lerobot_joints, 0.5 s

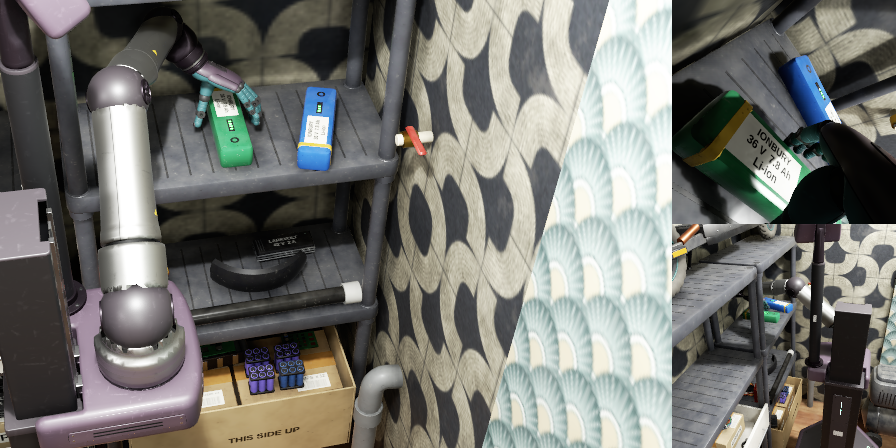R joints -87 53 -19 52 -25 81 75, 299 565 475, 0 -26 -96, 100 0 0, 96, tips 15 -11 123, 21 103 125, 4 105 125, -12 105 122, -28 104 103. Torso joints 630. Camera 19 -1063 1706, 23 70 -67, 96 -25 7
{"j1.pos": -86.7, "j2.pos": 52.9, "j3.pos": -19.2, "j4.pos": 51.8, "j5.pos": -24.7, "j6.pos": 80.7, "j7.pos": 74.6, "grip.pos": 100, "thumb_x.pos": 15.0, "thumb_y.pos": -11.5, "thumb_z.pos": 123.2, "index_x.pos": 21.4, "index_y.pos": 103.4, "index_z.pos": 124.9, "middle_x.pos": 3.8, "middle_y.pos": 104.7, "middle_z.pos": 125.0, "ring_x.pos": -12.0, "ring_y.pos": 105.3, "ring_z.pos": 122.1, "little_x.pos": -28.1, "little_y.pos": 103.6, "little_z.pos": 102.7, "t1.pos": 629.6}

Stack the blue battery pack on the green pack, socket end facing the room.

{"j1.pos": -81.9, "j2.pos": 50.8, "j3.pos": -19.4, "j4.pos": 48.0, "j5.pos": -23.7, "j6.pos": 85.3, "j7.pos": 68.7, "grip.pos": 100, "thumb_x.pos": 15.0, "thumb_y.pos": -10.8, "thumb_z.pos": 123.8, "index_x.pos": 21.4, "index_y.pos": 104.1, "index_z.pos": 125.5, "middle_x.pos": 3.8, "middle_y.pos": 104.7, "middle_z.pos": 124.8, "ring_x.pos": -11.9, "ring_y.pos": 105.3, "ring_z.pos": 122.1, "little_x.pos": -28.3, "little_y.pos": 102.8, "little_z.pos": 102.6, "t1.pos": 629.6}
